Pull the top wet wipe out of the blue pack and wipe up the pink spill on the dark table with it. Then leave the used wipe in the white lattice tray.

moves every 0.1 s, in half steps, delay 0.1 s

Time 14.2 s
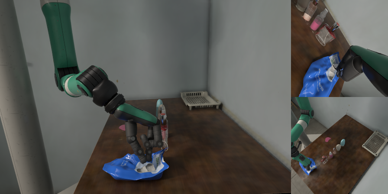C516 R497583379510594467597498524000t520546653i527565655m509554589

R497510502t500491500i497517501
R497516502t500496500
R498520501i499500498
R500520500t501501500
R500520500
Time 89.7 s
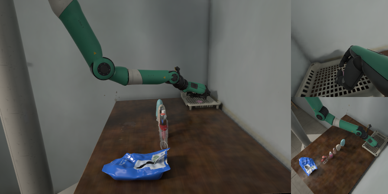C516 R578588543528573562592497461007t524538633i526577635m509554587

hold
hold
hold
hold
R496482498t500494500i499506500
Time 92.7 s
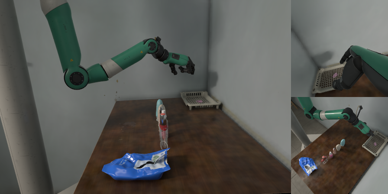C516 R551546528528573562592497461048t521511653i522605655m509554593

hold
hold
hold
hold
hold
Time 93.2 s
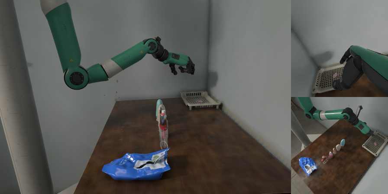C516 R551546528528573562592497461048t521511653i522605655m509554593

done
